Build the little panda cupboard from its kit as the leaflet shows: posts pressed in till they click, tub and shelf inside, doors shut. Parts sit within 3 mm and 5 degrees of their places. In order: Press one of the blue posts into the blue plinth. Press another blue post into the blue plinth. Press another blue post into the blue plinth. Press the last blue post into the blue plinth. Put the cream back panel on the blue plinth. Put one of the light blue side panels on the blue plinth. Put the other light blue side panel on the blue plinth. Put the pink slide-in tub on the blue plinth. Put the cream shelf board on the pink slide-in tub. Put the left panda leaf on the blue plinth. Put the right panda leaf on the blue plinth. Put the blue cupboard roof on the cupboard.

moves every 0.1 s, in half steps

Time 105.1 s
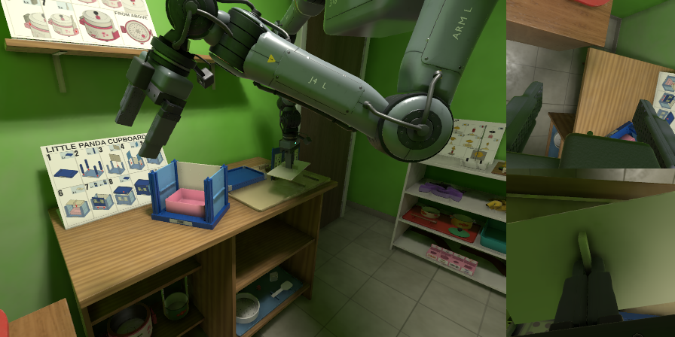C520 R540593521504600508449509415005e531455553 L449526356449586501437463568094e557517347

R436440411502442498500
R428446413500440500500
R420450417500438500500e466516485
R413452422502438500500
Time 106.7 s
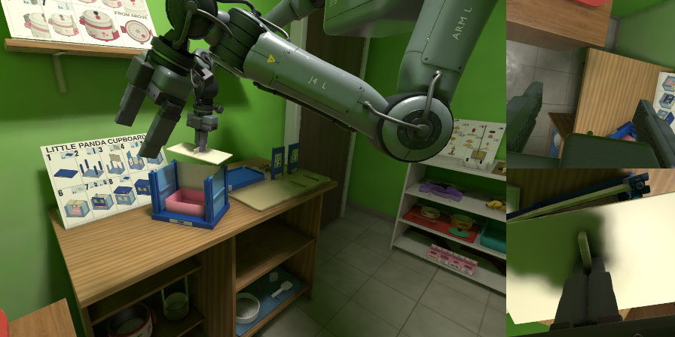C520 R450563472487599505594514469005e493466528 L449526356449586500437463568094e557517347

R446550503500492502500
R478538502
hold
R502502502
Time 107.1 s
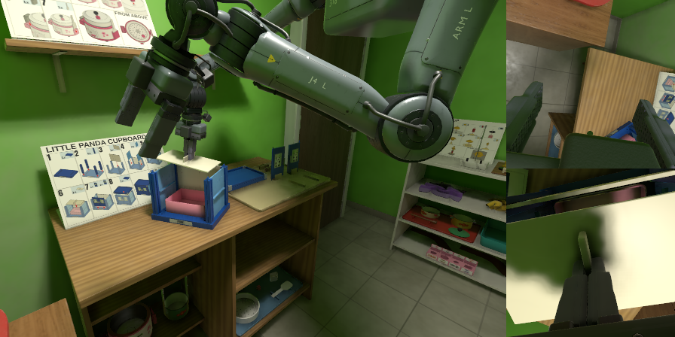C520 R443570472486599504595515472005e491470524 L449526356449586500437463568094e557517347

hold
hold
hold
R500502500
R500506500500498500500
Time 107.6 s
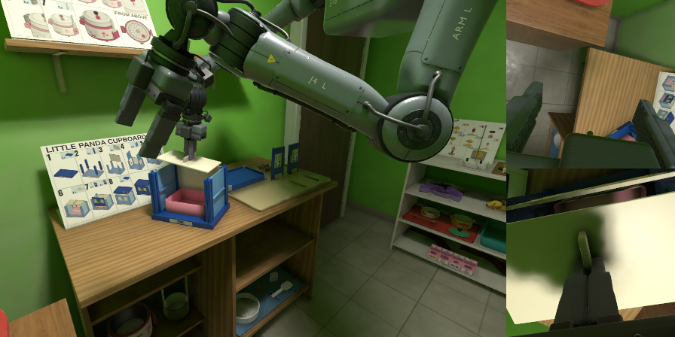C520 R443571472486599504595515472005e492470524 L449526356449586501437463568094e557517347

R500510500
R500510500
R500510500
R500510500
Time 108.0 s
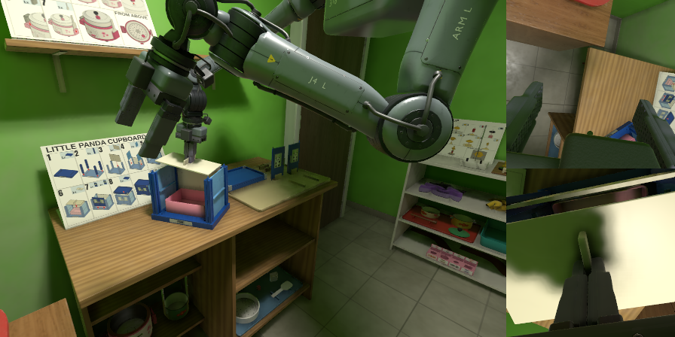C520 R443573472486599504595515473005e492471523 L449526356449586501437463568094e557517347

R500510500
R500510500
R500510500
R500510500
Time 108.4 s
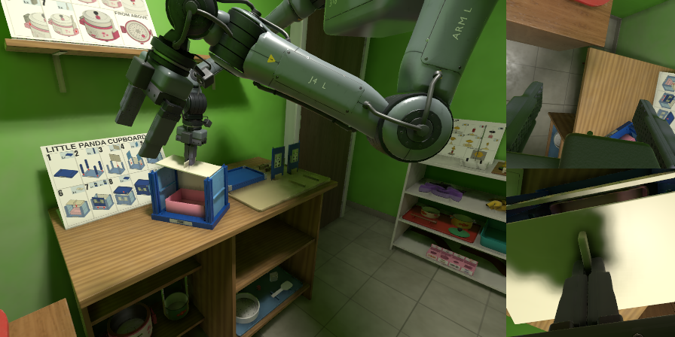C520 R443576472486599504595515473005e492472522 L449526356449586500437463568094e557517347

R500510500
R500508500
R500508500
R500510500e494498494
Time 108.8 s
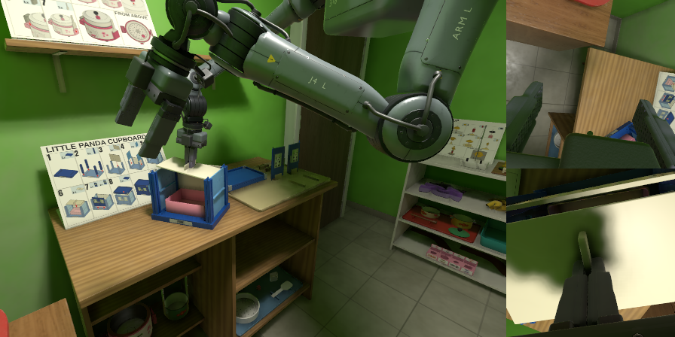C520 R443578472486599504595515473005e492473522 L449526356449586500437463568094e557517347

R500510500
R498508500
R500510500
R500510500
